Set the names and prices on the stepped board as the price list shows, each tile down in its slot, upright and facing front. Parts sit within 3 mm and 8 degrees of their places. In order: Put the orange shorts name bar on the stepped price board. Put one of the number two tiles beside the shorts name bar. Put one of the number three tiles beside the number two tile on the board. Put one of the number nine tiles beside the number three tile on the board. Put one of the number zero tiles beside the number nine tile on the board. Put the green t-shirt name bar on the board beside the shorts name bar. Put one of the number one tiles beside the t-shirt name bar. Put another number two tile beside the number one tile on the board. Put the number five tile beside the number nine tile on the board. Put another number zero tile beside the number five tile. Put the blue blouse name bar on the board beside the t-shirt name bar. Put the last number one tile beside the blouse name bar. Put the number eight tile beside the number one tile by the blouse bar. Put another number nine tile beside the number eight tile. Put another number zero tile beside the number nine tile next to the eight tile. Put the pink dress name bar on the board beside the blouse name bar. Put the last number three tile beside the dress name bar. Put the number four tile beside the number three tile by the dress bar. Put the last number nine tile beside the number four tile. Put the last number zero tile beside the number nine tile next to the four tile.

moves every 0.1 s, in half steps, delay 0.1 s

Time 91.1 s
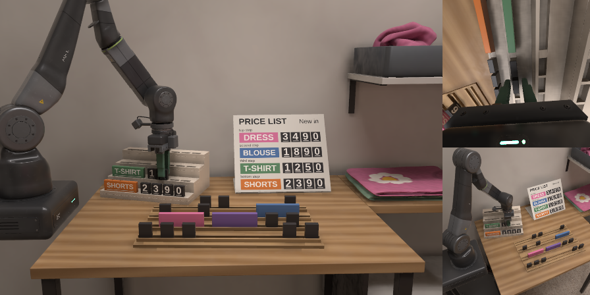C512 R454591578500600500529500596024e409452568

R503456492500506500500
R508462479500516500500
R515474469500528500500
R519482464500542500500
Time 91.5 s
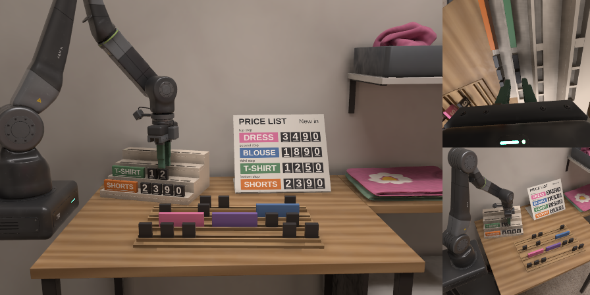C512 R456583575500600500537500593024e404448564

R523488460500556500500
R523492458500564500500
R523496458500566500500
R523498458500568500500
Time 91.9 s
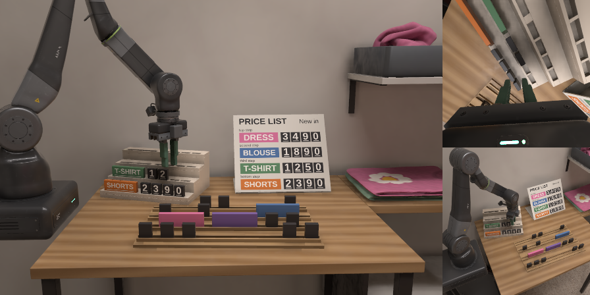C512 R460581568500600500568500574024e405448559

R523498458500568500500
R523498460500568500500
R521500458498566500500
R521502458498566500500
